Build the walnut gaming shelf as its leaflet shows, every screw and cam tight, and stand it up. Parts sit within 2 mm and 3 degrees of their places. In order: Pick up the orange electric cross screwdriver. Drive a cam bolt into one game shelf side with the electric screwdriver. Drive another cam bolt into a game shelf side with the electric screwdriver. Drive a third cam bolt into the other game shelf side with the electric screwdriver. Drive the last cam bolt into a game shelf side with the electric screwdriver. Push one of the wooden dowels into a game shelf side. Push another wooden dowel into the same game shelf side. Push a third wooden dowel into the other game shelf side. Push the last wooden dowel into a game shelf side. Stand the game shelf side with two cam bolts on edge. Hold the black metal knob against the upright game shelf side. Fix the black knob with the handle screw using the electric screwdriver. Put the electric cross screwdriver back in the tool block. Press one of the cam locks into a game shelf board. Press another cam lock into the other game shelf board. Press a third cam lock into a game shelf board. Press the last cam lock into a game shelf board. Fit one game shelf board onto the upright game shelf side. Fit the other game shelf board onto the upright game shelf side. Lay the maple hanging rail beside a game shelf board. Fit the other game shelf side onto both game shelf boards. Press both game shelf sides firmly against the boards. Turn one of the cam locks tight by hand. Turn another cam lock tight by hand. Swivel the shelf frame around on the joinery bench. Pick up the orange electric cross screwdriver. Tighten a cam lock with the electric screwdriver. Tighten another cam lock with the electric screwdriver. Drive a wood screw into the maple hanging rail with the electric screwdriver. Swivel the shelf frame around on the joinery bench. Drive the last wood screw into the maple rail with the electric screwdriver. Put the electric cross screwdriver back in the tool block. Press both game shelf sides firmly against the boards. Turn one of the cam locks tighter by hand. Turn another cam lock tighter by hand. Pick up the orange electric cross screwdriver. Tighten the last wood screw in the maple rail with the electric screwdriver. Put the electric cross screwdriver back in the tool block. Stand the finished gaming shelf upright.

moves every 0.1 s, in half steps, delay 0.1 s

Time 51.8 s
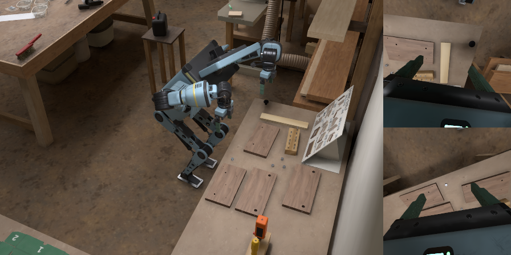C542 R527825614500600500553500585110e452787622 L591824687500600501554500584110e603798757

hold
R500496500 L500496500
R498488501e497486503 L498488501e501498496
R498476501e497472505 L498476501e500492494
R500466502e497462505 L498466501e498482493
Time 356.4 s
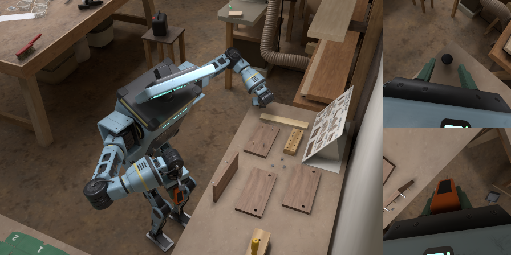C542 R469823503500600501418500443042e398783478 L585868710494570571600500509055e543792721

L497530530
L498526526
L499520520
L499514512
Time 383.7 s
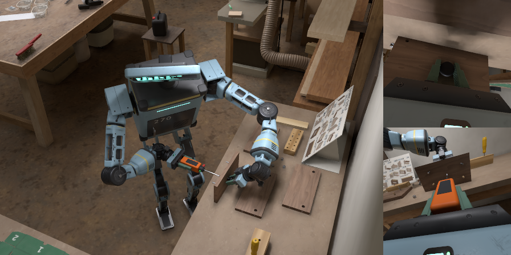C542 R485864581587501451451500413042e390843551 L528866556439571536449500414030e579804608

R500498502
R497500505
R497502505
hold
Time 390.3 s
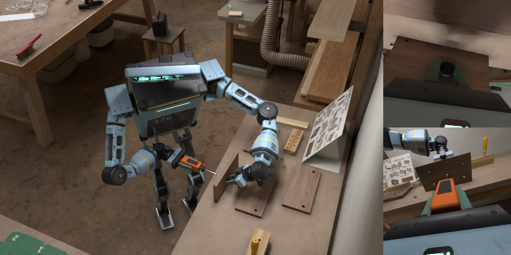C542 R486864581587501451451500413042e390843552 L528866556439571536449500414030e579804608

R502500499
hold
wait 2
R504498499
R509498496
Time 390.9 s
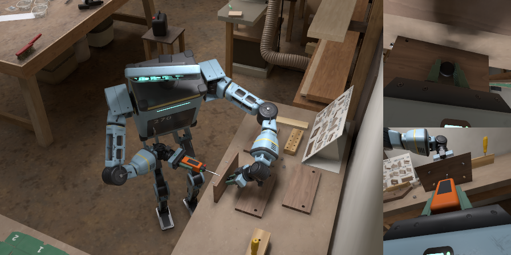C542 R487864581587501451451500413042e391843552 L528866556439571536449500414030e579804608

R510498494
R507498496
R507498496 L498498501
R507498496 L495498503
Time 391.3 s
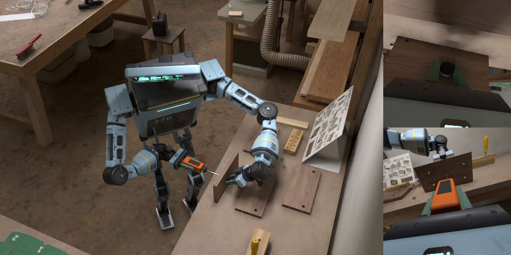C542 R489864580587501451451500413042e392843551 L528866556439571536449500414030e579804608

R507498496 L495500505
R510498494 L490500506
R512498495 L488500505502500500500
R512498493 L486500507
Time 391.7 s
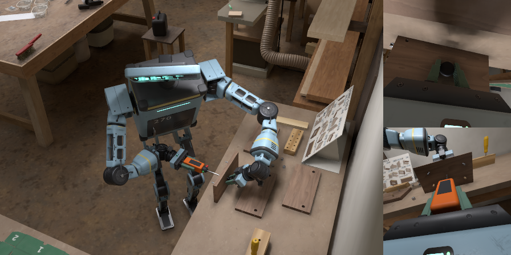C542 R489864579587501450450500413042e392843551 L528865556440571535449500414030e580803608

hold
hold
hold
hold
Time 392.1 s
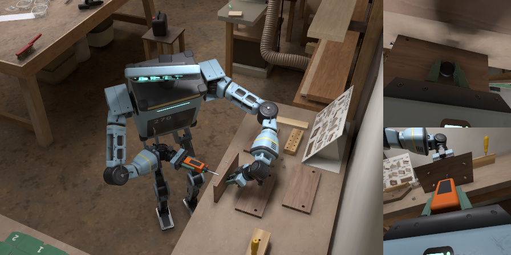C542 R490864580587501450450500413042e392843551 L528865556439571535450500413030e580803608

hold
hold
hold
hold
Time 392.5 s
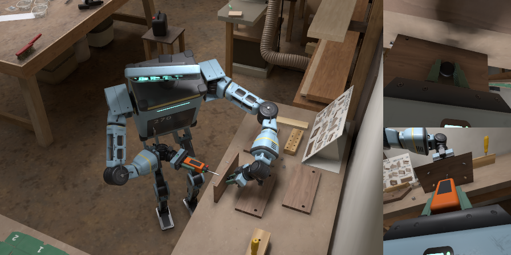C542 R490864579587501451451500413042e392843551 L528865556439571535450500413030e580803608

hold
hold
R508496494 L490508508
R505498495 L492506506
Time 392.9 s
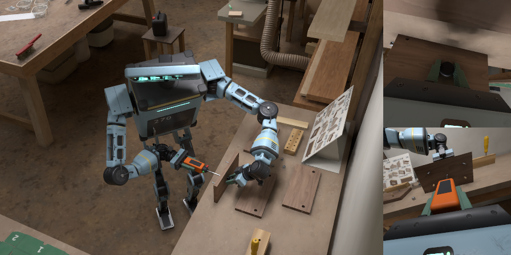C542 R490864579587501451451500413042e392843551 L528864556439571535450500413030e580803608

R502498499 L495506505
R498498501 L497504503
R496498501
R495498503
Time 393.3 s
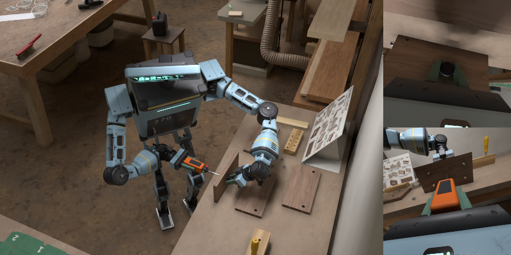C542 R489864580587501451451500413042e392843551 L528865556439571536449500414030e579804608

hold
L498500501
R502500499 L495500503
R505500497 L493500504
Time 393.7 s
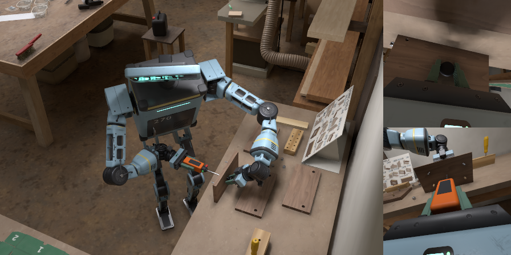C542 R489863580587501451451500413042e392843551 L527865556439571536449501414030e579804608

R507498496 L493500504
R512498493e512494493 L491500504
R515498491
R515496491
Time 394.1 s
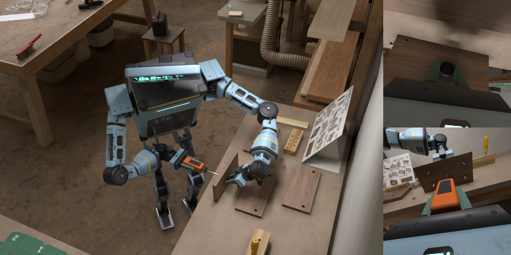C542 R489864580587501451451500413042e392843551 L528865556440571536450501414030e580804609

hold
hold
hold
L485506509
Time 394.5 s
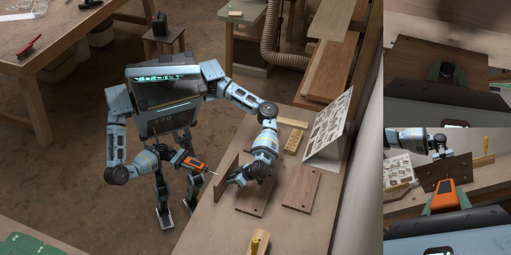C542 R490864580587501450450500413042e393843551 L528864556440571535450500414030e580803608

hold
hold
hold
hold
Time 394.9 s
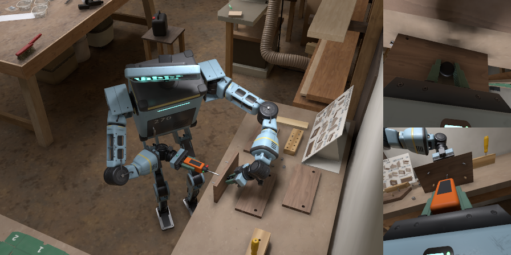C542 R489864580587501450450500413042e393843551 L528864556439571535450500413030e580803609

hold
hold
hold
R510498494 L487508509
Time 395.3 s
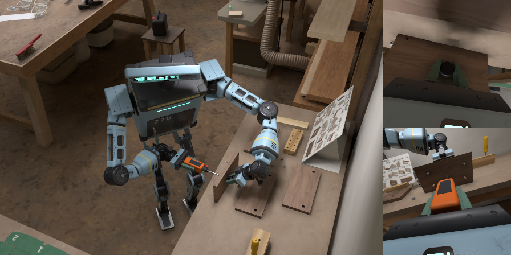C542 R489864579587501450450500413042e393843551 L528864556439571535450500413030e580803609

R507498496 L490508508
R503496497 L493510504
R499496498 L497510503
R498498500 L500504502
